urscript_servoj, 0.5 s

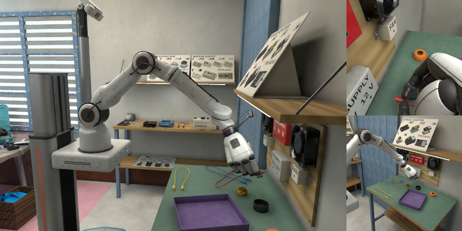R joints 1 41 87 -66 39 135, 830 -106 893, 55 16 -82, 1 -98 -18, 0, tips 23 52 155, 26 77 157, 9 64 89, -14 61 79, -31 59 72. Torso joints 517. Base. Camera 610 -1060 1297, -14 97 -18, 99 15 1
servoj([0.0220, 0.7228, 1.5209, -1.1432, 0.6803, 2.3612])
rq_move(255)
set_thumb([0.023, 0.052, 0.155])
set_index([0.026, 0.077, 0.157])
set_middle([0.009, 0.064, 0.089])
set_ring([-0.014, 0.061, 0.079])
set_little([-0.031, 0.059, 0.072])
set_torso([0.517])
set_base([0.000, 0.000, 0.0000])

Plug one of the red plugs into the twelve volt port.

servoj([0.0095, 0.7605, 1.4581, -1.1245, 0.7140, 2.3328])
set_thumb([0.030, 0.075, 0.142])
set_index([0.031, 0.055, 0.142])
set_little([-0.030, 0.059, 0.073])
